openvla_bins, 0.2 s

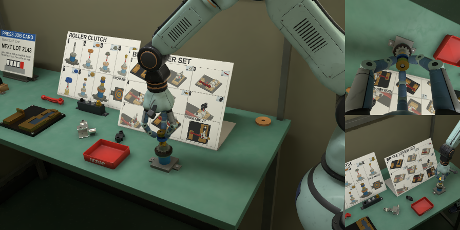R -34 51 1076, 7 86 51, -76 -29 59, 32, tips 0 -22 146, 21 11 146, -22 12 146. Base. Camera 714, -7 -86 -50

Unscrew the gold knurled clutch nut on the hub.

128 128 128 134 199 170 56 128 128 128 128 128 128 128 128 128 128 128 128
